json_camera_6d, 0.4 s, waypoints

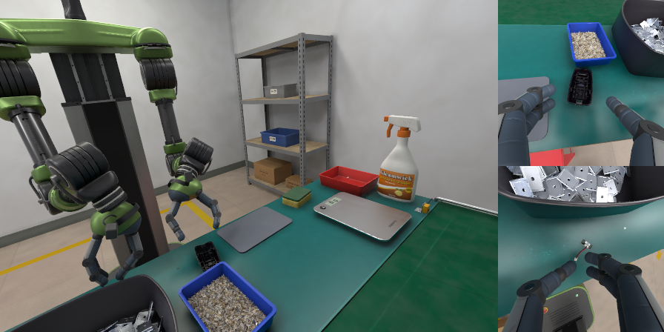R -288 227 466, -9 100 1, -87 -8 -50, 12, tips 0 -15 145, 12 14 147, -12 14 147. L -128 158 563, 41 82 -41, -88 24 -41, 73, tips 0 46 146, 12 -44 147, -12 -45 146. Camera 390, -9 -94 -33
{"right": {"position": [-0.288, 0.227, 0.466], "rotation": [0.493, 0.049, -0.869, -0.865, -0.075, -0.495], "gripper": 0.012, "thumb": [0.000, -0.015, 0.145], "index": [0.012, 0.014, 0.147], "middle": [-0.012, 0.014, 0.147]}, "left": {"position": [-0.128, 0.158, 0.563], "rotation": [0.236, -0.528, -0.816, -0.882, 0.237, -0.408], "gripper": 0.073, "thumb": [0.000, 0.046, 0.146], "index": [0.012, -0.044, 0.147], "middle": [-0.012, -0.045, 0.146]}}

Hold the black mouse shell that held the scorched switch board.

{"right": {"position": [-0.288, 0.228, 0.466], "rotation": [0.493, 0.048, -0.869, -0.865, -0.076, -0.495], "gripper": 0.013, "thumb": [0.000, -0.015, 0.145], "index": [0.012, 0.013, 0.146], "middle": [-0.012, 0.014, 0.147]}, "left": {"position": [-0.125, 0.166, 0.562], "rotation": [0.231, -0.521, -0.821, -0.891, 0.225, -0.394], "gripper": 0.069, "thumb": [0.000, 0.042, 0.146], "index": [0.012, -0.040, 0.147], "middle": [-0.012, -0.041, 0.146]}}
